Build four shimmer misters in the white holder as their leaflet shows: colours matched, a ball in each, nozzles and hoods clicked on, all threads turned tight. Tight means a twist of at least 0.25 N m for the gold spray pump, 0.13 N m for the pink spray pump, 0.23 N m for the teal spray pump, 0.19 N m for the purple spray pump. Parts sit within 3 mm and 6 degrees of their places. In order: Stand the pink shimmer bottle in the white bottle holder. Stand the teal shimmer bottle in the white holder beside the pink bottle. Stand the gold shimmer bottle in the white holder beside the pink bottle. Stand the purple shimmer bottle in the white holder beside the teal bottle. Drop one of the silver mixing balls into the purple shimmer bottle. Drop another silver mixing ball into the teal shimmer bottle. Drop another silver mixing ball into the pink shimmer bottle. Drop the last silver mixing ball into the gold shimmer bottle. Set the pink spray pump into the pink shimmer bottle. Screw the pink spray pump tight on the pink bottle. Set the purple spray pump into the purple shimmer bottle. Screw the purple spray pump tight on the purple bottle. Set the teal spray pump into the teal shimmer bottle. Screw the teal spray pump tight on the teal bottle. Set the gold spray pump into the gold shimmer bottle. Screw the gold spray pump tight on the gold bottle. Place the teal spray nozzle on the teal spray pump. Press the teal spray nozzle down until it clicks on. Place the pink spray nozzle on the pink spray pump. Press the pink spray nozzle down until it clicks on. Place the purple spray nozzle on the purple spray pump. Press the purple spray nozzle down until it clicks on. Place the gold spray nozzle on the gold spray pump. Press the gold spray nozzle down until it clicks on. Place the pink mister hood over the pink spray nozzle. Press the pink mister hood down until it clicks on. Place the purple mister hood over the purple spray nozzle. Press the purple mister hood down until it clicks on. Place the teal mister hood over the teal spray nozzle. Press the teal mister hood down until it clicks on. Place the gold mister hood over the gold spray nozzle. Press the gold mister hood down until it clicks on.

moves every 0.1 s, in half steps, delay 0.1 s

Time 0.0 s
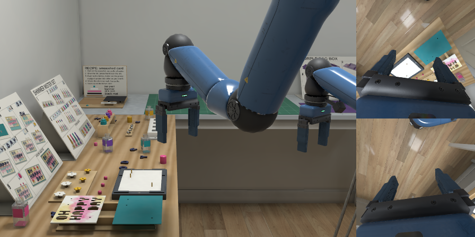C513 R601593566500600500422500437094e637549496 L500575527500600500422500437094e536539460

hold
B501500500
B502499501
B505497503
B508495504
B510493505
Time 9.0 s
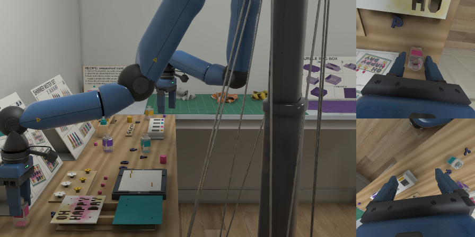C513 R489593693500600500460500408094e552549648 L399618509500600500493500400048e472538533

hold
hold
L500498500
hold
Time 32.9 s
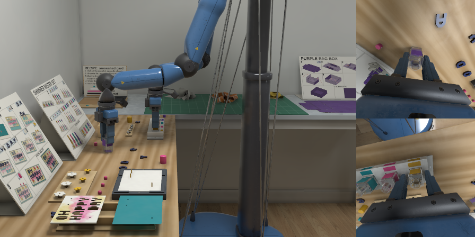C513 R476616718500600500502500400045e527547779 L431618663500600500561500420032e508544679

hold
R502496498 L500496502
R502474498 L503472508500500500494
R500450504 L508448519500504500500
R498432518 L519436544500510500500
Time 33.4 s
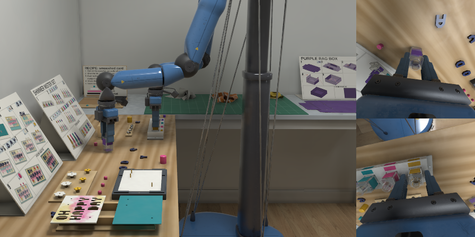C513 R476612718500600500502500400045e527547780 L432614664499600500560500420031e510544680

R496426537 L530434569500514498500
R493438563 L535442585500516498500
R487456584 L538452592500516500500
R486474596 L541462596502516500500
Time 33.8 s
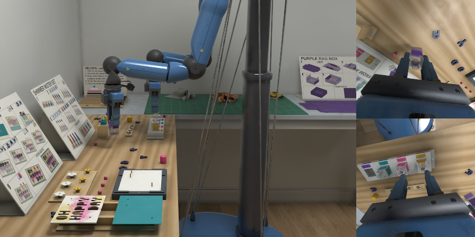C513 R475598728500600500502500400045e531549786 L438600679500600499551500414031e519547685

R485488600 L541468598502516498500
R485498602 L541472598500516498500
R485504602 L539476600500516500500
R485510602 L541480600502516500500
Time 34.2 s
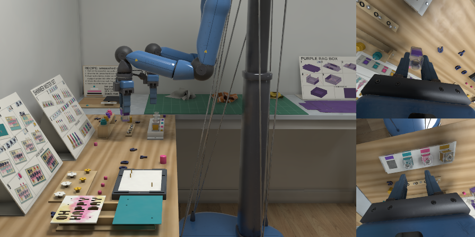C513 R471595750500600499502499400045e539549794 L447593701500600499541499409031e526548689

R487514602 L541484600502516500500
R487516602502502500500 L541488602502516498500
R485518600 L542492604502516498500
R485522600 L542496604502516500500
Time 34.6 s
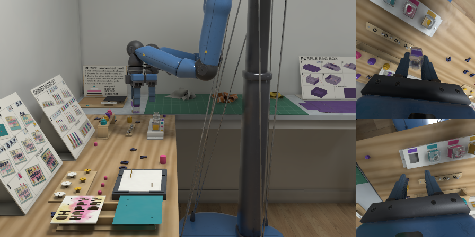C513 R469598772500600499501499400045e545549795 L457590723500600499529500404031e528548692

R485524600 L541502602500516500500
R485524600 L541508602500516500500
R485524600 L542514604502518500500
R484526596 L541524602502518498500
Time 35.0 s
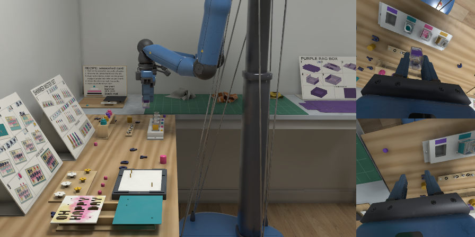C513 R466603794501600499501499400045e545549793 L466591745499600499517499401031e527548697

R487526588 L538536594502516498500
R489522570 L531556579502514500500
R493514547 L525568562502514500500
R496506523 L514562535502510500500
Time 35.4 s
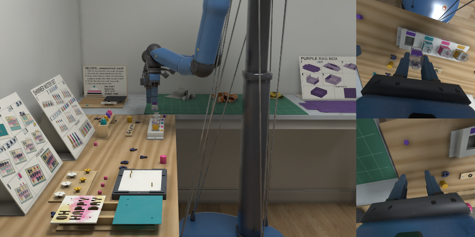C513 R463608811500600499501499400045e541549793 L474601764500600499505499400031e525546704

R501502506 L505546513
R500500500 L502526502
L500508500500502500500
L500502500
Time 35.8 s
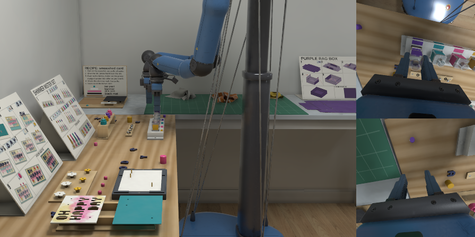C513 R463608813500600500501500400045e540549793 L475609767500600500502500400031e524546704

hold
hold
hold
L500506500
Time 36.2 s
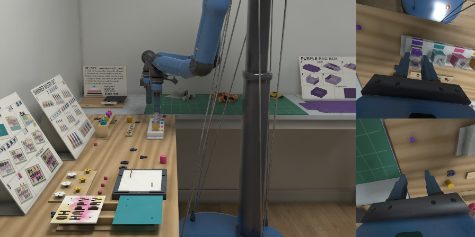C513 R463608813500600500501500400045e540549793 L475609767500600500501500400031e524546705

L500514500
L500522500
L500528500
L500524500
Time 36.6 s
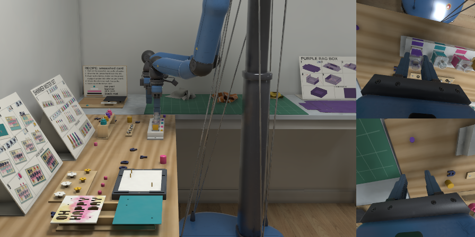C513 R463608813500600500501500400045e540549793 L475613767500600500501500400031e524546705

L500514500
L500506500
hold
hold
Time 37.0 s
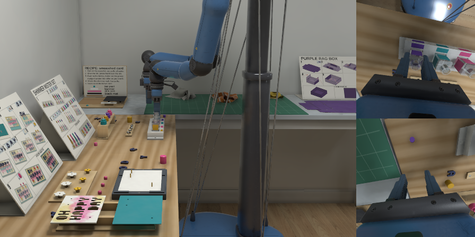C513 R463608813500600500501500400045e540549793 L475616767500600500501500400031e524546705

L502500500500500500514
hold
hold
hold
L500500500
